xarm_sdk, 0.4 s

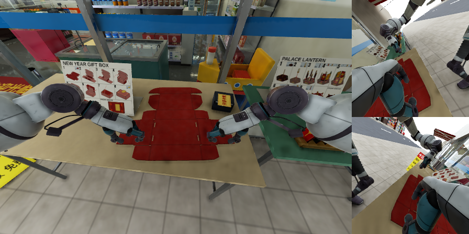R 483 -191 908, 1 9 -100, 0 100 9, 29, tips 24 24 137, 25 92 135, 8 55 93. L 481 190 916, 0 -9 -100, 0 100 -9, 29, tips 24 -24 139, 24 -92 137, 9 -54 93. Base. Head 0 48. Camera 228 0 1344, 67 0 -74, 0 -100 0
right.set_servo_cartesian([483.5, -191.4, 908.4, 174.8, 0.3, -179.8])
right.set_gripper_position(209)
right.move_thumb(23.8, 23.6, 137.0)
right.move_index(24.5, 91.8, 134.7)
right.move_middle(8.4, 54.7, 93.2)
left.set_servo_cartesian([480.6, 189.6, 916.5, -175.0, -0.3, -179.8])
left.set_gripper_position(208)
left.move_thumb(23.8, -23.6, 138.6)
left.move_index(24.1, -92.2, 137.4)
left.move_middle(8.6, -54.2, 92.6)
base.move(0.0, 0.0, 0.0)
head.move(0.0, 47.9)

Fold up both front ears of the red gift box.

right.set_servo_cartesian([483.1, -191.5, 881.0, 174.8, 0.3, -179.8])
right.set_gripper_position(211)
right.move_thumb(23.8, 23.6, 133.0)
right.move_index(24.3, 91.9, 135.4)
right.move_middle(8.4, 54.7, 92.4)
left.set_servo_cartesian([479.3, 189.6, 884.5, -175.0, -0.3, -179.8])
left.set_gripper_position(211)
left.move_thumb(23.8, -23.6, 133.6)
left.move_index(24.0, -92.5, 134.8)
left.move_middle(8.6, -54.2, 93.6)
base.move(0.0, 0.3, 0.0)
